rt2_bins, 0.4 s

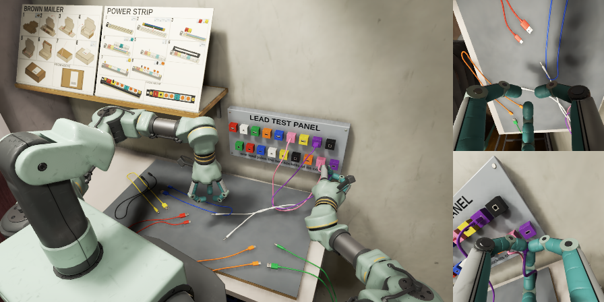R 730 -166 172, 97 23 -4, 7 -45 -89, 4, tips 0 -11 133, 7 4 132, -7 7 132. L 464 122 141, 0 -1 -100, 81 59 0, 23, tips 0 19 133, 17 -10 133, -16 -10 133. Base. Camera -73 -357 799, 66 50 -56, 57 -82 -6

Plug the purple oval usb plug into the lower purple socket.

0 128 128 128 128 128 128 255 128 128 128 128 128 128 128 128 128 128 128 128 128 128 128 214 128 128 128 128 128 128 128 128 128 128 128 128
